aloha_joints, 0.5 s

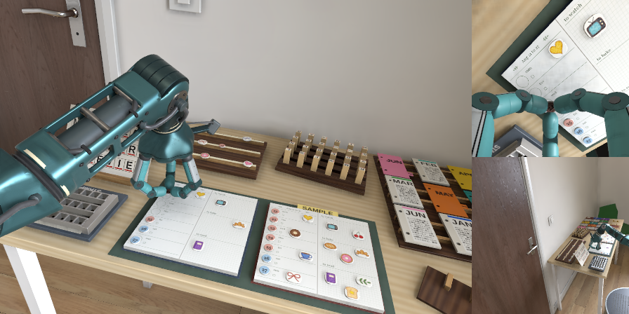R joints 26 -4 113 25 -78 141, 393 -103 33, 0 0 -100, -97 -25 0, 10, tips 0 -13 136, 12 7 136, -12 7 136. Torso joints 676. Base. Camera -62 -282 410, 85 11 -51, 18 -98 8
[0.455, -0.061, 1.977, 0.438, -1.365, 2.465, 0.07, 0.000, -0.013, 0.136, 0.012, 0.007, 0.136, -0.012, 0.007, 0.136, 0.676, 0.000, 0.000, 0.000]

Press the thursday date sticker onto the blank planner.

[0.449, -0.169, 2.062, 0.417, -1.327, 2.499, 0.00, 0.000, -0.009, 0.134, 0.006, 0.003, 0.132, -0.006, 0.004, 0.133, 0.676, 0.000, 0.000, 0.000]
